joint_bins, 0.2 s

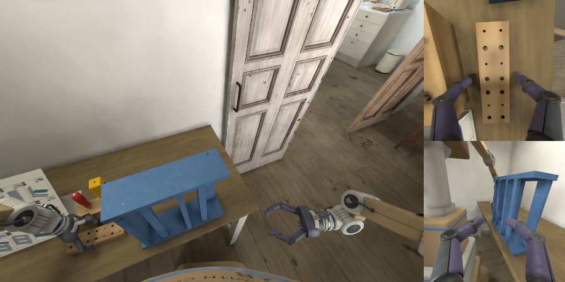R joints 27 42 -66 54 -65 70 68, 250 -192 249, -1 100 1, 100 1 3, 39, tips 0 -27 146, 0 28 146. L joints 53 54 -119 64 -20 12 125, 286 460 56, 6 -20 -98, -96 -29 0, 84, tips 0 51 146, 0 -50 146. Torso joints 746. Base. Camera 93 -2 814, 66 -2 -75, -4 -100 0

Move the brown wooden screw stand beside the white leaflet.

128 128 128 128 128 128 128 78 128 128 128 128 128 128 118 118 130 110 133 135 128 170 128 128 128 128 128 128 128 128 128 128
